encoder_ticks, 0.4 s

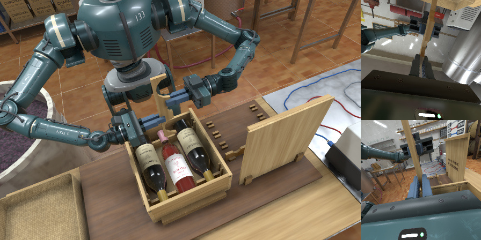R joints 71 48 -93 104 4 35 -115, 427 -3 271, -1 100 1, 100 1 0, 9. L joints 49 49 -54 109 145 -42 105, 427 33 334, -1 -100 1, 100 -1 0, 8. Torso joints 463. Base. Camera 950 -92 876, -61 18 -77, 39 92 -9
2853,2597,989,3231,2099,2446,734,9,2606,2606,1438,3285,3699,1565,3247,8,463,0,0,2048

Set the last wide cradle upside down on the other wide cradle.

2853,2597,989,3230,2099,2446,734,0,2607,2606,1437,3284,3701,1561,3252,22,463,0,0,2048
